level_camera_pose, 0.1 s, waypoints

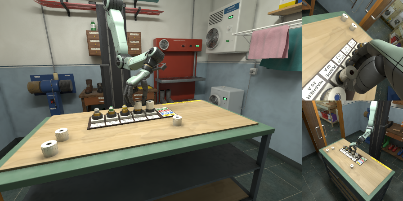R -74 204 717, 0 100 0, -89 0 -45, 40, tips 20 27 149, 31 85 150, 8 86 150, -14 52 68. Base. Camera 300, 0 27 96, 100 2 0
R481551429500600500411500455040t500500500i500500500m500500500r500500500 B500500500

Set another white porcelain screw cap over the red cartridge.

R481551429500600500428500431049t499495500i500506499m500504500r501497507 B501500500
